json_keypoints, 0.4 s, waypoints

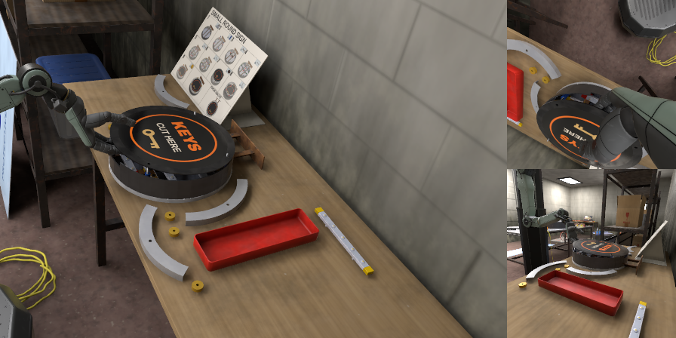R 494 340 144, 86 50 -9, -7 -5 -100, 56, tips 20 28 149, 27 104 150, 5 104 150, -16 104 145. Base. Camera 976 -714 908, -10 80 -59, 96 23 16
{"arm": {"points": [391.1, 279.7, 154.4, 497.0, 342.2, 181.5, 491.3, 338.3, 105.6], "thumb": [19.8, 28.3, 149.0], "index": [27.3, 103.6, 149.7], "middle": [5.1, 103.5, 150.1], "ring": [-16.1, 103.9, 145.3]}, "base": [0.0, 0.0, 0.000]}

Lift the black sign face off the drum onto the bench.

{"arm": {"points": [391.0, 279.6, 151.8, 496.2, 341.4, 179.5, 492.1, 339.2, 108.4], "thumb": [19.4, 32.6, 149.0], "index": [27.2, 103.5, 149.9], "middle": [5.1, 102.3, 150.0], "ring": [-16.2, 102.8, 145.3]}}
